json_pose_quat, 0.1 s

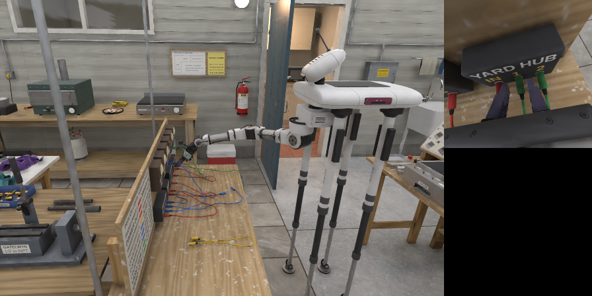R 945 -339 77, 65 -2 -76, -4 -100 -2, 32. Base. Camera 806 1383 889, -9 -92 -37, -100 9 1
{"arm": {"position": [0.945, -0.339, 0.077], "rotation": [0.001, -0.937, 0.024, -0.348], "gripper": 0.032}, "base": [0.000, 0.000, 0.000]}

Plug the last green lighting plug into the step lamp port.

{"arm": {"position": [0.904, -0.339, 0.093], "rotation": [0.002, -0.937, 0.024, -0.348]}}
